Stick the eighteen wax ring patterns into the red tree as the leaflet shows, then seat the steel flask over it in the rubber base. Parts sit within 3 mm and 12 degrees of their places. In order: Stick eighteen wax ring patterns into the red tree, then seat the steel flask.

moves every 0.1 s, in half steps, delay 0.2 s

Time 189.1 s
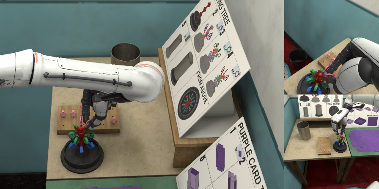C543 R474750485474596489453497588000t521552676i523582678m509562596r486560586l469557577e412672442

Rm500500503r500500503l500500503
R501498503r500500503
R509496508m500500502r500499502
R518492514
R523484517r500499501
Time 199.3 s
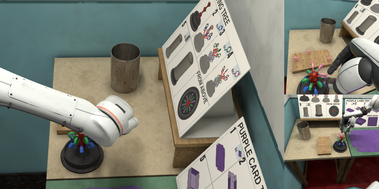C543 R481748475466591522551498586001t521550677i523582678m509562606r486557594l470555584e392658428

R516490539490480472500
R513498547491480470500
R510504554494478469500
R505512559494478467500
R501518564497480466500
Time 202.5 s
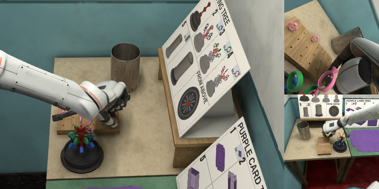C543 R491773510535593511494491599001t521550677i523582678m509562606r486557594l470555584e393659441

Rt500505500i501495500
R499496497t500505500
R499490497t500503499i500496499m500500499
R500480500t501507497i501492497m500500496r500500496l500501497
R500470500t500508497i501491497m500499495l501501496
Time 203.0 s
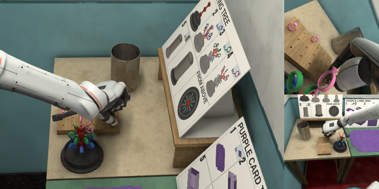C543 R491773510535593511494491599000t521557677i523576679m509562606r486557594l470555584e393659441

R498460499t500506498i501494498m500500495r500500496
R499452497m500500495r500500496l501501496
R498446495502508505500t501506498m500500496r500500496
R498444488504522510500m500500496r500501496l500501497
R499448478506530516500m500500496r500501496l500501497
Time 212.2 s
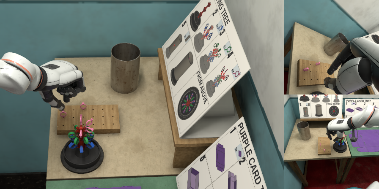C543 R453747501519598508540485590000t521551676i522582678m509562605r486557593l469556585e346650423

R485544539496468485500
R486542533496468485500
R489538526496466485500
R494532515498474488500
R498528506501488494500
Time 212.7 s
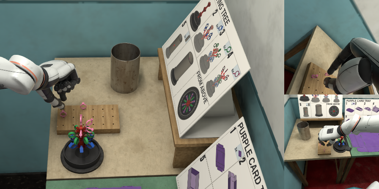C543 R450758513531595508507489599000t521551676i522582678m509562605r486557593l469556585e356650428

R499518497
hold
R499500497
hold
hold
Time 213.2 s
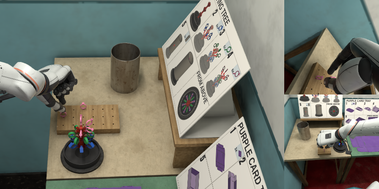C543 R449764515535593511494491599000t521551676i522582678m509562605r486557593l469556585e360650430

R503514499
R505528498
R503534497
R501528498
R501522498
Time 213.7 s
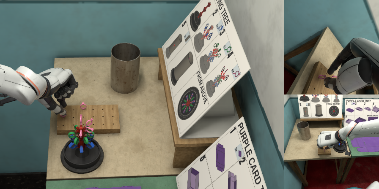C543 R450769515535593511495490599000t521551676i522582678m509562605r486557593l469556585e362650432

R501516498
hold
R498500499
R498498499
hold
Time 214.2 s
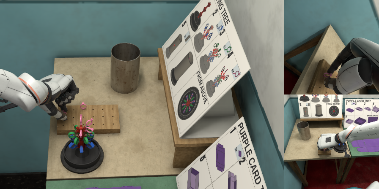C543 R450773515535593511495490599000t521551676i522582678m509562605r486557593l469556585e366651434

Rt500501500i500498500
Rt500503500i500496500
hold
Rt500503500i500496500
Rt500503500i501496500
Ri501495500
Rt500503500
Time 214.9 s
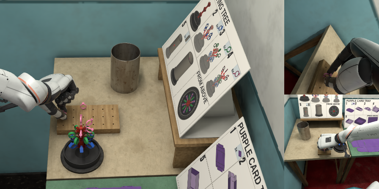C543 R450773515535593511495490599000t521554676i523578678m509561605r486557593l469556585e365651434

R499494497t500501500i500497499
R499486497t501506499i501494498m500500497r500501497l501500497
R500476500t501506498i501493498m500499495r500500496l501501496
R500466500t500503499i500497499r500500496
R501456498m500500495r500500496l501501496
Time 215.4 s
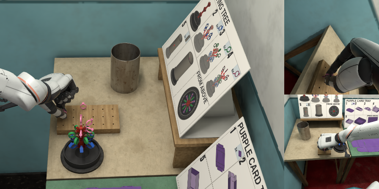C543 R450772515535593511495490599000t522556676i524573678m509562604r486557593l470556584e364650433

R501448498499502502500t500503499r500501496l500501497
R500450496502512505500t500504499i500497499m500501496l500501497
R501456492503526508500t501505499i501496499m500501497r500501497l500501497
R502462486502534510500i501495499m500501496r500501497
R503464482504536510500t501505498i501494498m500501496r499501497l500501497
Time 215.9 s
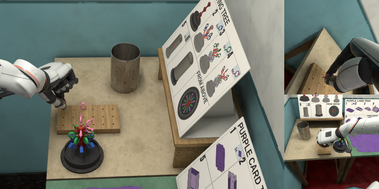C543 R450760515534593510499490599000t521557676i524573678m509561597r486558586l470557578e358650429

R504466480507536509500m500501496r499501497l500501497
R503470477505536509500t501507498i501494498m500501497r500501497
R504472476504536510500m500501498r500502498
R505474474506534511500
R505474472507536509500
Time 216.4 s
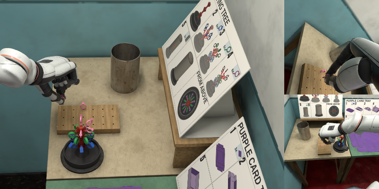C543 R451751510527596504533486594000t521557676i524572678m509563591r486559581l469559573e348650423

R505478472507536509500
R507478473506534507500m500500499r500501499l500500499
R507480473506536507500
R507484475508536508500
R507486475508536506500
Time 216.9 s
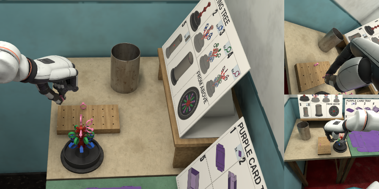C543 R452745502519598504563485576000t522558676i524572678m509564590r486561580l469559573e341652418

R507490475508536506500
R506492476507536505500
R507494479507536505500
R506492481507536503500
R505492483506536502500
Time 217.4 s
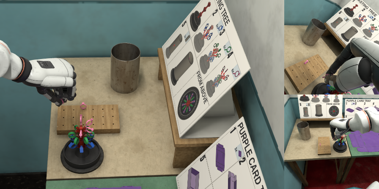C543 R453741496514599508586484548000t522558676i524572678m509564589r486561580l469559572e337653415

R505494483506536502500
R505496483506536501500
R503496482508536501500
R502496481508536501500
R502496479508536501500
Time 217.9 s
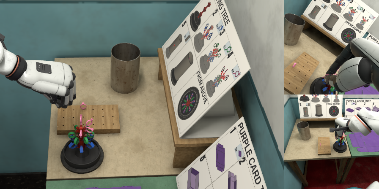C543 R455739492515598511597483515000t522558676i524572678m509564589r486561580l469559572e336653412

R500496478508538501500
R499496478508536501500
R498498475508536501500
R497498472510536502500
R496498474510536502500
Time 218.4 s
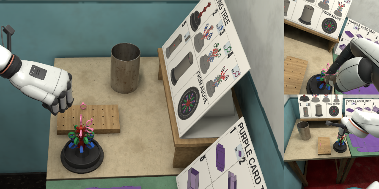C543 R455737486519597515597484480000t522558676i524572678m509564589r486561580l469559572e337653411

R495500472510536502500
R495502470510536502500
R494504469511536500500
R495506470511536500500
R495510470511536500500
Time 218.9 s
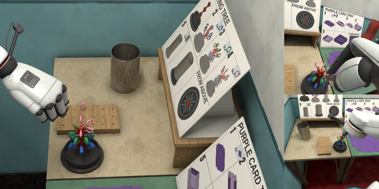C543 R454736479525595519584489447000t522558676i524572678m509564589r486561580l469559572e338653410

R498514473511536500500
R500518478511536500500
R504522485509534499500
R509524493507530499500
R517528505504518500500
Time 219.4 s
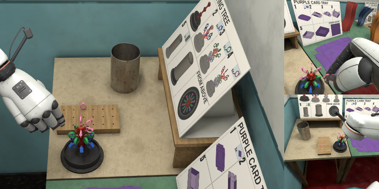C543 R454739472533592521560496420000t522558676i524572678m509564589r486561580l469559572e340653412

R522530514
R516520509
hold
hold
hold
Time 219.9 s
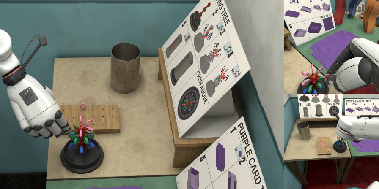C543 R459746473536591519548499413000t522558676i524572678m509564589r486561580l469559572e348651420

R503506503
R508510506
hold
R502500501
hold
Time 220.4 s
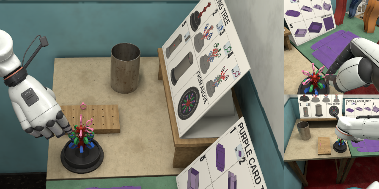C543 R459747474536591519549499413000t522558676i524572678m509564589r486561580l469559572e349650421

hold
R506504502
R508508506
R508510506
R505508504
R506506502
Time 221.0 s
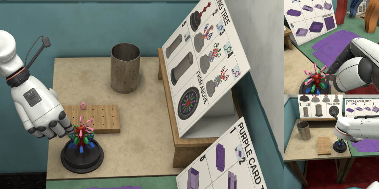C543 R461748475536591519549499413000t522558676i524572678m509564589r486561580l469559572e350650423

R506506502
R506506502
R504504502
hold
hold
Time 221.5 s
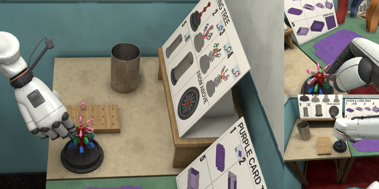C543 R462750476536591519549499413000t522558676i524572678m509564589r486561580l469559572e353650425

Rt501503499i500497499
R500500500t500501500i500499500
Rt500499500i500501500
Rt500498500i500501500
Rt500498500i499505501
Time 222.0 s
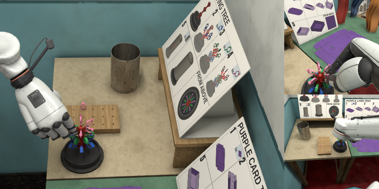C543 R462750476536591519549499413000t521557676i524573678m509564589r486561580l469559572e353650425

Rt501499499i499510502
Rt500495499i498516501m500499506r500497504l501498504
Ri498518500m500499508r500496505
Rt500497501i499507499m500500508r500498509l501498508
Rt500500501i500498499m499501506l501499506
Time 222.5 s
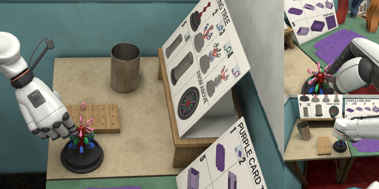C543 R462750476536591519549499413000t521553676i523579680m509563590r486560581l469558573e353650425

Rm500500503r500500504
Rm500500503r500500503l500500502
Rm500500503r500500503l500500503
Rr500500503
Rm500500502r500499502
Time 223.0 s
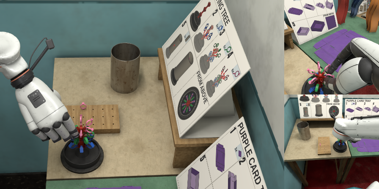C543 R462750476536591519549499413002t521550677i523583678m509563600r486558590l470556581e353650425

Rm500499502l501499501
hold
Rm500499502
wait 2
R492498494
R483496488
R475488483
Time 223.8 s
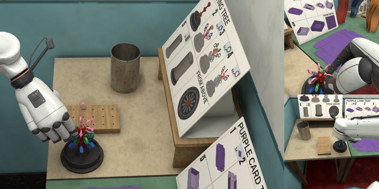C543 R462750476536591519549499413001t521550677i523583678m509562605r486557593l470555585e353650425

R473480482500498500500
R476472485497488501500
R482470492492478503500
R489470500490470504500
R495468511490466504500
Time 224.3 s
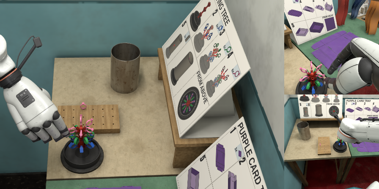C543 R456745472535591520554498416001t521550677i523583678m509562605r486557593l470555585e346651417

R502468520490464502500
R506468527489464500500
R507470529487464499500
R510470533488464497500
R512474533490466498500
